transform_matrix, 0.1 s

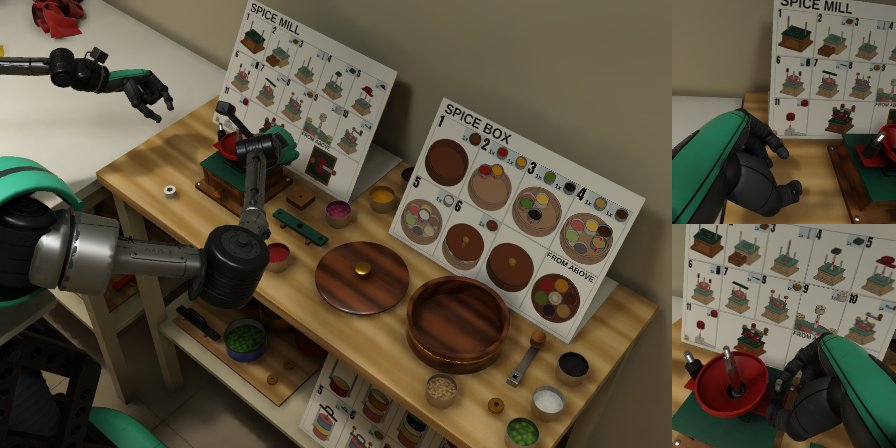R 592 -58 118, 3 52 -85, 100 -1 3, 16, tips 15 25 124, 15 69 125, 7 43 71, -10 41 63, -22 39 56. L 550 198 127, 16 -66 -73, -98 -22 -2, 15, tips 15 -26 124, 15 -69 125, 7 -43 74, -10 -41 66, -21 -39 59. Base. Camera -250 -994 1231, 52 45 -72, 66 -75 0
right matrix: -0.006 1.000 0.030 0.592 0.852 -0.010 0.524 -0.058 0.524 0.029 -0.851 0.118; gripper: 0.016; thumb: 0.015 0.025 0.124; index: 0.015 0.069 0.125; middle: 0.007 0.043 0.071; ring: -0.010 0.041 0.063; little: -0.022 0.039 0.056
left matrix: 0.149 -0.976 0.162 0.550 -0.719 -0.219 -0.659 0.198 0.678 -0.018 -0.734 0.127; gripper: 0.015; thumb: 0.015 -0.026 0.124; index: 0.015 -0.069 0.125; middle: 0.007 -0.043 0.074; ring: -0.010 -0.041 0.066; little: -0.021 -0.039 0.059
base: 0.000 0.000 0.000

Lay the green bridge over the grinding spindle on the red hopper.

right index: 0.015 0.068 0.125; middle: 0.006 0.043 0.074; ring: -0.010 0.041 0.065; little: -0.021 0.040 0.058
left thumb: 0.015 -0.025 0.124; index: 0.015 -0.068 0.125; ring: -0.010 -0.041 0.065
